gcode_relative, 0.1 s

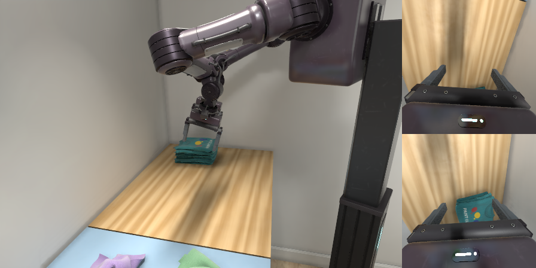R 556 21 242, 23 12 -97, 86 44 26, 110. L 422 194 241, 22 12 -97, 86 45 26, 110. Base. Camera -218 869 610, 64 -69 -34, -74 -67 -3

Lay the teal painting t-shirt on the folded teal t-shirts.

M2
